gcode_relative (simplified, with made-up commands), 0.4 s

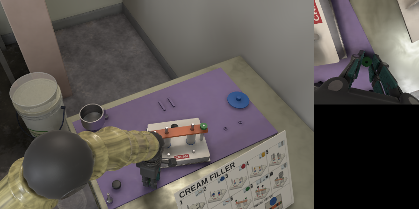R 682 -328 32, 0 0 -100, -88 -47 0, 24. Base. Camera 306 -736 1132, 45 45 -77, 71 -70 0

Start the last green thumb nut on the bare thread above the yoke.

G91 G1 X2.8 Y1.5 Z9.7 A0.0 B0.0 C-0.2 S0.0
